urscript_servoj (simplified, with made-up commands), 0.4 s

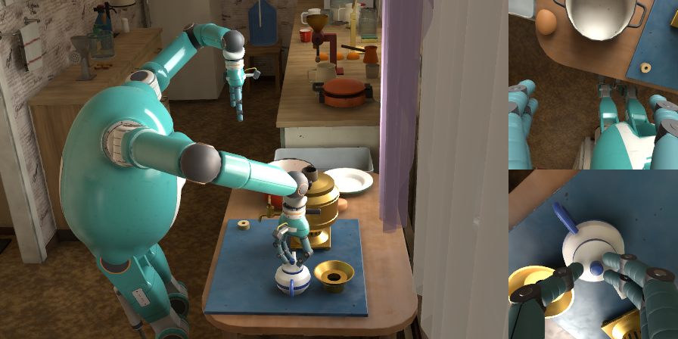R joints 91 82 -102 101 -79 61 76, 437 -370 110, -4 4 -100, -73 69 5, 22, tips 0 -20 145, 12 19 146, -12 19 147. L joints 107 79 -68 124 -65 95 -19, 348 205 351, 1 0 -100, 0 -100 0, 126, tips 0 75 145, 12 -74 147, -12 -74 147. Torso joints 474. Camera 232 -1825 1085, 7 90 -43, 99 -10 -6
right: servoj([1.5963, 1.4289, -1.7827, 1.7555, -1.3868, 1.0704, 1.3323])
right: rq_move(211)
right: set_thumb([0.000, -0.020, 0.145])
right: set_index([0.012, 0.019, 0.146])
right: set_middle([-0.012, 0.019, 0.147])
left: servoj([1.8632, 1.3797, -1.1891, 2.1711, -1.1384, 1.6513, -0.3275])
left: rq_move(0)
left: set_thumb([0.000, 0.075, 0.145])
left: set_index([0.012, -0.074, 0.147])
left: set_middle([-0.012, -0.074, 0.147])
set_torso([0.474])

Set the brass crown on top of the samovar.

right: servoj([1.6387, 1.4619, -1.7584, 1.7752, -1.3629, 1.1286, 1.3548])
right: rq_move(137)
right: set_thumb([0.000, -0.041, 0.145])
right: set_index([0.012, 0.040, 0.146])
right: set_middle([-0.012, 0.041, 0.147])
